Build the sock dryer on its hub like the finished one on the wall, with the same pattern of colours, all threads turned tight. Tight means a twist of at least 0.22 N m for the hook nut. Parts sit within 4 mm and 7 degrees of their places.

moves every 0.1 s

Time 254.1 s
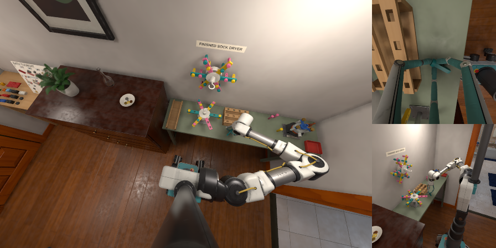C568 R594756333504600508431509428011t500488698i509507698m490507699e638653255

R491452503513511523500i480485490
R486447505518512529500
R481444508523511532500
R476449510529506527500
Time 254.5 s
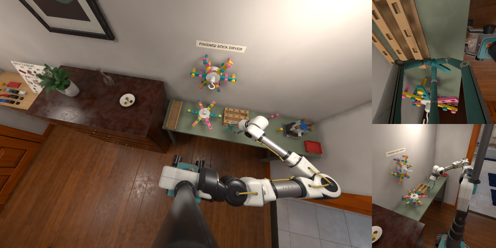C568 R587737338474591532421498439011t500488698i509506698m490506698e641653235

R472457512534501519500
R470468512535497509500
R471479512532496502500
R474486510528495497500
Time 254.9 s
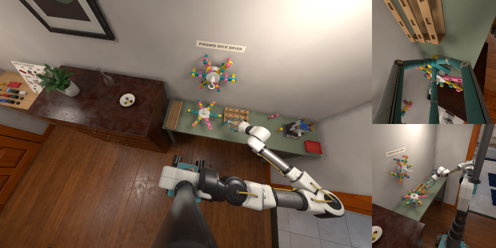C568 R578725345465570562422514440011t500488698i509506698m490506698e639655219

R477491507524496495500
R480493505521496494500
R481495504519496494500
R483496503518496493500i481485490m520485490
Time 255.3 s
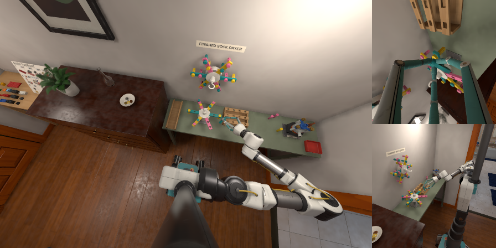C568 R572722348466556576426534442011t500488698i509506698m490506698e639657217

R484497503517496493500
R483497501517496492500
R481497500518496491500
R479496499520496489500
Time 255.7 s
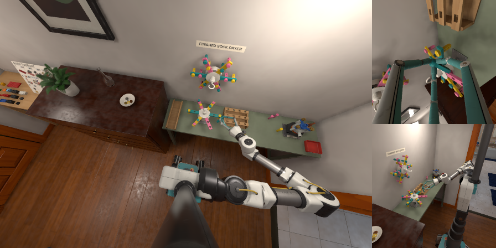C568 R567721349468543584432552448011t500487698i509506698m490506698e640658221

R477495498522495486500
R475493495525495483500
R472492490527494479500
R470493482528493476500e499515516
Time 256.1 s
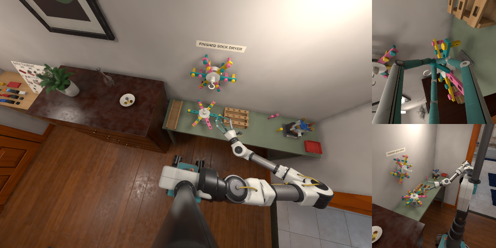C568 R559719348471525592448577463011t500487698i509506698m490506698e640661228

R468493474528493472500t500517494i482484490m519485490
R469493468527494469500
R470493466526496468500e497520509
R473497468524497470500
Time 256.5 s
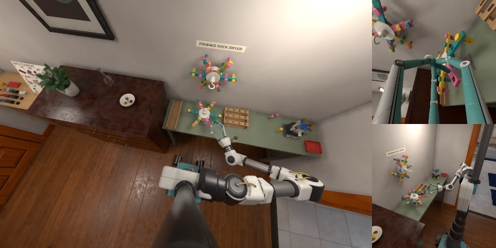C568 R551716340470509595478596484011t500487698i509505698m490506698e640666233

R479504475518498477500
R486508483512499485500
R492508491
R496504496503500497500
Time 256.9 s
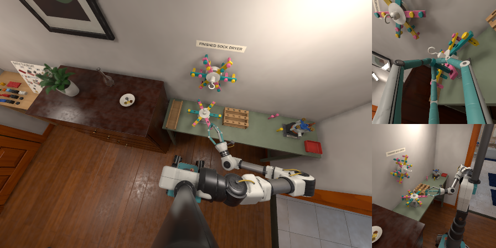C568 R545717333470499595499600500011t500487698i509505698m490506698e639673237

Rm518485491
hold
hold
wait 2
R499501500
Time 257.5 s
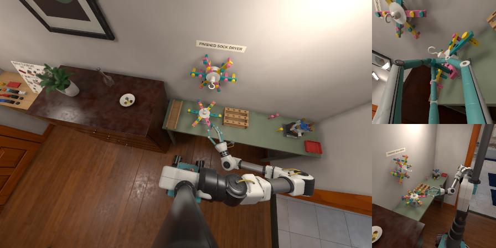C568 R545718333469499595500600501011t500487698i509505698m490505698e639673237

R500502500
R500504500501501500500
R499505499
R499506499i483484491m517484491
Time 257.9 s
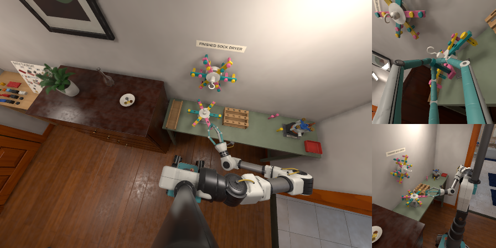C568 R546719333470498595500600502011t500487698i509505698m490505698e638674238

R498505499
R499503499
hold
hold
hold
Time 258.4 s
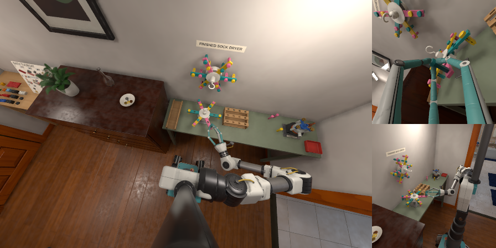C568 R546721333470498595500600502011t500486699i509505698m490505698e638675239

R498505499
R498511499499500499500
R498517499
R499520499
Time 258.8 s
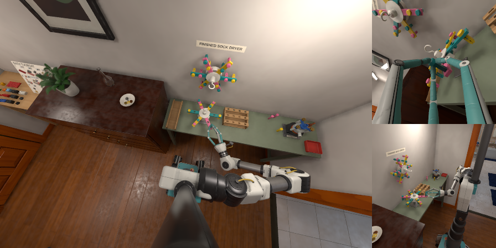C568 R546723333470498595500600502011t500485699i509504698m490503698e638677240

R499519499
R499516499t500520493i484486492m517487492
R499510498
hold
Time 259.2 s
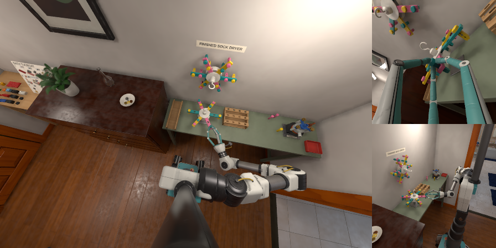C568 R546729333470498595500600502011t500485699i509504698m490503698e637680242

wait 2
Rt500515495i488489494m513490494
R499500498t500505498i496496498m504497498
Rt500499500i501500500m499500500
Rt500499500i501501500m499501500
Rt500499500i502501500m499501500
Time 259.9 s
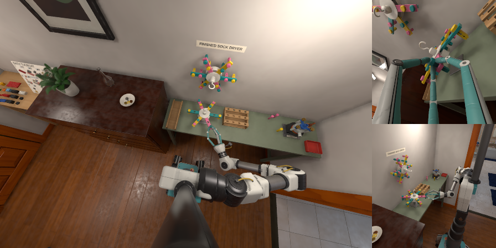C568 R546729333470499595500600502015t500482699i511504699m488504699e637680242

R499499499t500499500i502501500m498501500
Rt500497500i503502500m497502500
hold
Rt500498500i503502500m497502500
Rt500493500i509506500m492506500
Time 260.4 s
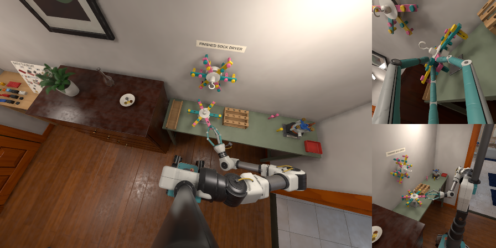C568 R546729333470499595500600501023t500479699i514506699m485506699e637679242

Ri509507500m492507500
Rt500496500
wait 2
Rm499501500
R498499500
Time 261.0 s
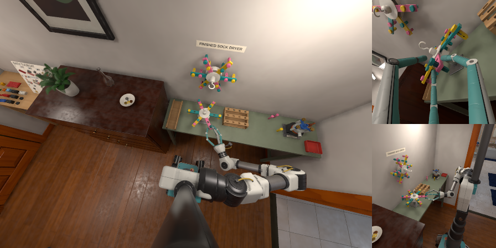C568 R546729333470499595500600501042t500472699i523513699m477513699e637679242

R498500501
R498503501
R499506500
R499509500
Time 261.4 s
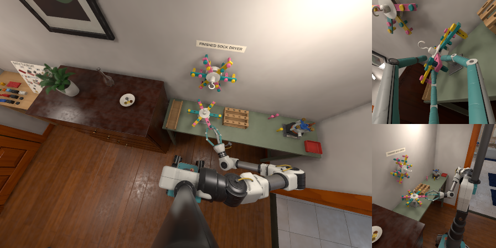C568 R545731333470499595500600501042t500472699i523513699m476514699e636680243

R499509500
R499510500
R499510499m500500501
R499509499
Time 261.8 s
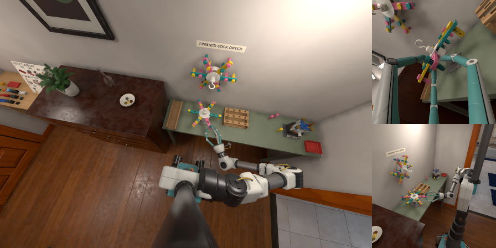C568 R546734333470498595500600502045t500468700i523513699m476514699e636682244

R499508499t500505499
R499507499t500506499
R499506499t500507499
Rt500508499
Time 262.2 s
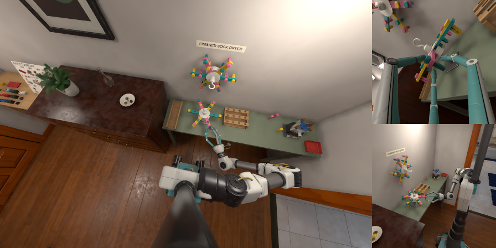C568 R546736333470498595500600502044t500469700i523513699m476514700e635683245

Rt500508499
Rt500508499
hold
hold
R499503499t500508498
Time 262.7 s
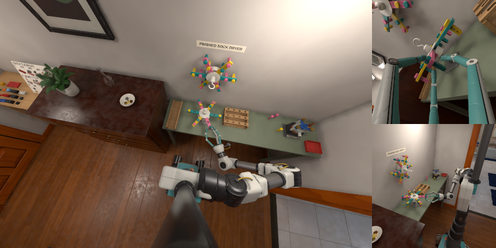C568 R546736333470498595500600502043t500471700i523513699m476514700e635684245

R499504499
R499506499e499500504
R499506499t500510498
R499506499
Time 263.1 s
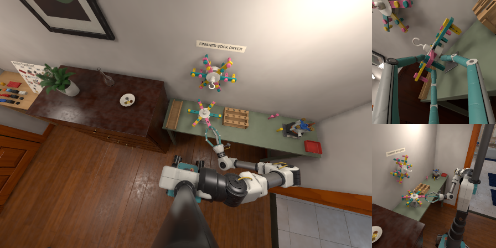C568 R546737334470498595500600502045t500468700i523513699m476514700e635684247

Rt500513497
Rt500515497
hold
Rt500517496
Rt500518496
R500498498t500519496
R500488496t500520495
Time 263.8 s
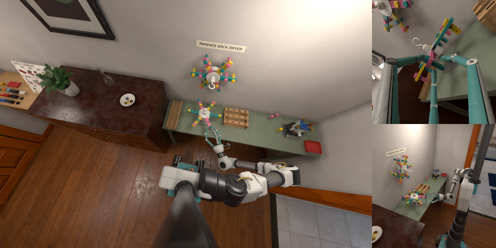C568 R546737334470498595500600502045t500468700i523513699m476514700e635684247

R504477489t500520495
R509467478498501501500e512473458
R524467473495505504500t500501500m501499499
R544473477489512511500t500497502i493496499m509495498
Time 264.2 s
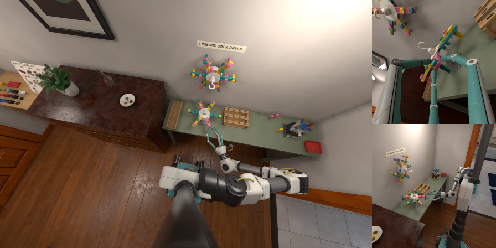C568 R549729328472500596499600499033t500485696i523513699m476513700e638677236

R563483487485520516500t500502501i486492497m515492496
R573490493484526520500t500495502i499499501m501500501
R577494496486529522500t500493502
R578497499489531523500i506504502
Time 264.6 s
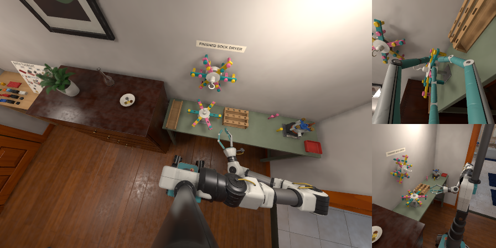C568 R573726325496514599476596485030t500479699i519510699m482511699e639663219

R577502504492531523500
R577507510494531523500
R575512517495531523500
R574516523495531523500
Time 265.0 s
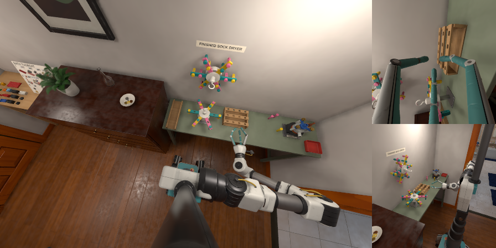C568 R602728327524525594446584491034t500477700i520512700m480512700e638658213

R572519528496531523500
R571521531497531523500
R571520530498531524500
R573516527498531527500
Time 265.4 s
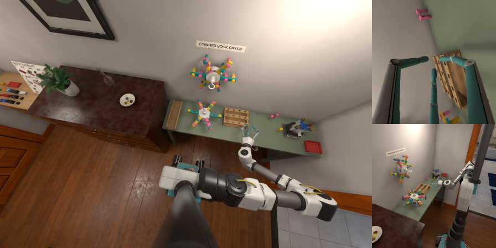C568 R628736336547538580426566512034t500477700i520512700m480512700e639660218

R573510521497531531500
R572503514497531535500
R569497508496531536500
R565492502495530537500
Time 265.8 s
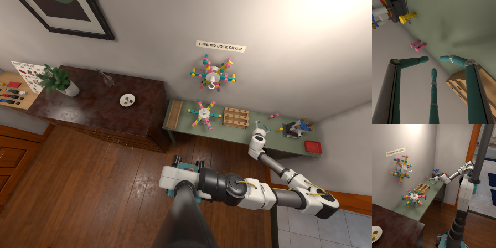C568 R653741340553560560415536539034t500477700i520512700m480512700e639658219

R562488499493530537500
R559486496492530537500
R557486495490531535500
R556486495488532534500e504501540
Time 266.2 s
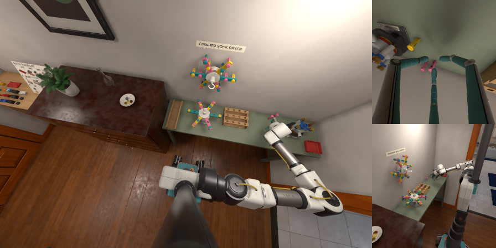C568 R674738338540584538425506566034t500477700i520512700m480512700e640656221

R553487495487532531500e503501556
R549487496486532527500e499499565
R543490496486529522500
R533499497488523516500
